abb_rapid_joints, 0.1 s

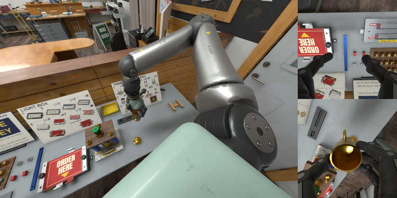R joints 115 44 -117 129 -73 8 -28, 417 -202 285, 0 -1 -100, -94 -34 0, 51, tips 0 -37 145, 23 25 147, 0 32 147, -23 21 147. L joints 115 64 -127 87 -76 11 1, 513 500 262, 0 0 -100, 33 94 0, 55, tips 0 37 145, 23 -102 129, 0 -36 147, -23 -103 129. Torso joints 911. Base. Camera 116 -48 786, 51 -42 -75, -63 -77 0
T_ROB_R: MoveAbsJ [114.9,44.0,-116.8,128.6,-72.6,8.1,-28.4], vmax, fine, tool0;
T_ROB_R: g_MoveTo 51.4;
T_ROB_R: Set_thumb [0.0,-36.7,144.8];
T_ROB_R: Set_index [23.0,25.0,147.1];
T_ROB_R: Set_middle [0.0,32.4,146.6];
T_ROB_R: Set_ring [-23.0,21.1,146.6];
T_ROB_L: MoveAbsJ [115.2,64.5,-127.3,87.0,-76.3,11.4,0.9], vmax, fine, tool0;
T_ROB_L: g_MoveTo 55.4;
T_ROB_L: Set_thumb [0.0,37.3,144.5];
T_ROB_L: Set_index [23.0,-102.1,129.3];
T_ROB_L: Set_middle [0.0,-35.8,146.7];
T_ROB_L: Set_ring [-23.0,-103.0,128.6];
Set_torso [911.5];
Set_base [0.0,0.0,0.0];

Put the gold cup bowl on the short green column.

T_ROB_R: MoveAbsJ [116.2,34.0,-112.7,124.5,-72.1,13.7,-40.4], vmax, fine, tool0;
T_ROB_R: g_MoveTo 36.9;
T_ROB_R: Set_thumb [0.0,-20.9,141.8];
T_ROB_R: Set_index [23.0,14.6,144.6];
T_ROB_R: Set_middle [0.0,24.0,145.3];
T_ROB_R: Set_ring [-23.0,13.3,144.5];
T_ROB_L: g_MoveTo 55.7;
T_ROB_L: Set_thumb [0.0,37.7,144.5];
T_ROB_L: Set_index [23.0,-101.4,129.8];
T_ROB_L: Set_middle [0.0,-36.3,146.7];
T_ROB_L: Set_ring [-23.0,-102.4,128.9];
